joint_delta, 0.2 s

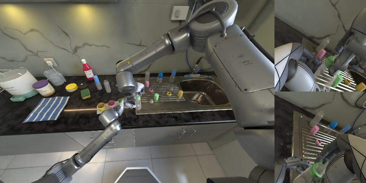R joints 110 27 -106 101 -104 81 -53, 551 -12 1010, -2 -7 -100, 86 -50 2, 30, tips 15 27 134, 26 73 135, 7 73 135, -11 44 66. L joints 8 22 -42 120 1 -36 100, 550 -14 957, 20 -93 -31, -98 -21 1, 33, tips 14 -25 134, 25 -74 135, 7 -75 135, -11 -74 131. Torso joints 769. Camera 137 0 1470, 71 -2 -70, -3 -100 0

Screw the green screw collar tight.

R483437497378627620673485t504540483i497479493m499480491r500501497 L499500500499500502500485t495459484i498522493m499513495r500507498
